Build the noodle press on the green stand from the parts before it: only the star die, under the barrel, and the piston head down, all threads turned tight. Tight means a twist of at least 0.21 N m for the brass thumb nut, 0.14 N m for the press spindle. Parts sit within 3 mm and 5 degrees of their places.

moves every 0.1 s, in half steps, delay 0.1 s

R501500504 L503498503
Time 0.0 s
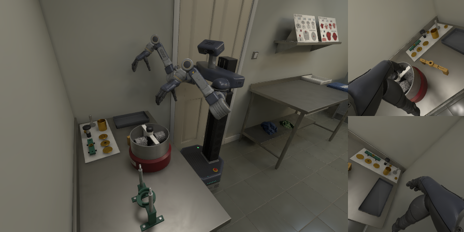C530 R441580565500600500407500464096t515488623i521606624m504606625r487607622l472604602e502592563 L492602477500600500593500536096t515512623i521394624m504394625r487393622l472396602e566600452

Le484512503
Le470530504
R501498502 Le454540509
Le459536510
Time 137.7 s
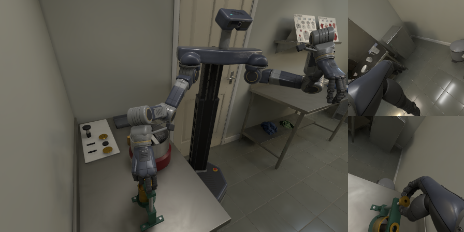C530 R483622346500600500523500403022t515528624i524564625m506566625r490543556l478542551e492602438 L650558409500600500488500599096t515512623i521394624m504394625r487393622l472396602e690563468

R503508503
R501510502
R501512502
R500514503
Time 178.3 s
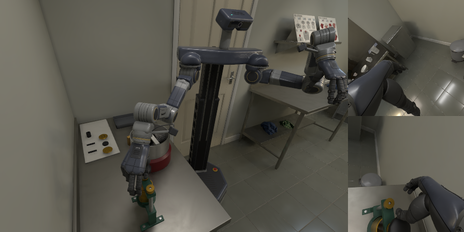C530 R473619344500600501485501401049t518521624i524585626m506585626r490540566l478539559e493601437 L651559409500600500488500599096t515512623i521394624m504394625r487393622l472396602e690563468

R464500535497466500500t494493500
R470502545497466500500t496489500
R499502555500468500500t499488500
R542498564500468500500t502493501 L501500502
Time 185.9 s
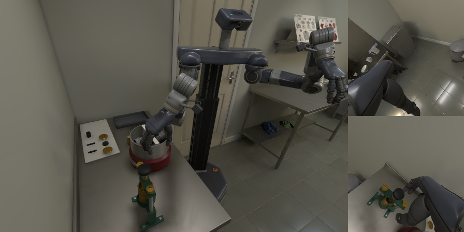C530 R493597368500600499416499446060t515509624i523584625m506584625r490540564l479539558e508605434 L651558409500600500488500599096t515512623i521394624m504394625r487393622l472396602e690563468

R564530538502512499500l500500501e608538513
R547540529503512500500r500501501e573534520
R524538517501510502500r500501501e541524518
R509528508500506500500e524516514
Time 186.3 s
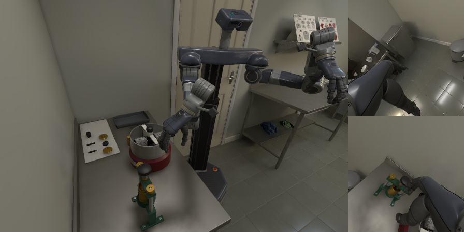C530 R504605374500600500411500454060t515509624i523584625m506584625r490540566l479539559e525612437 L651559409500600500488500599096t515512623i521394624m504394625r487393622l472396602e690563467

R500514503
R498506501
hold
hold
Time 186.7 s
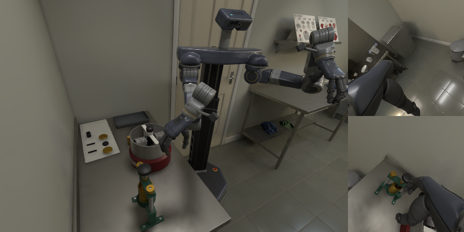C530 R504607374500600499411500455060t515509624i523584625m506584625r490540566l479539559e527614438 L651558409500600500488500599096t515512623i521394624m504394625r487393622l472396602e690563468

R500498503
hold
hold
hold
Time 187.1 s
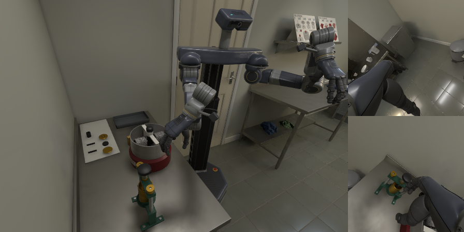C530 R504607374500600500411500455060t515509624i523584625m506584625r490540566l479539559e527613438 L651559409500600500488500599096t515512623i521394624m504394625r487393622l472396602e690563468

hold
hold
hold
hold
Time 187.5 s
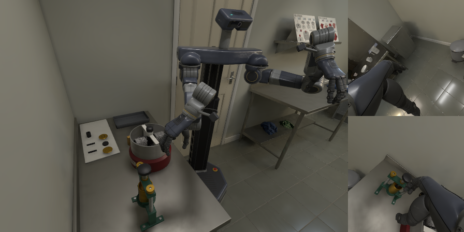C530 R504607374500600500411500455060t515509624i523584625m506584625r490540566l479539559e527613438 L651558409500600500488500599096t515512623i521394624m504394625r487393622l472396602e690563468

done
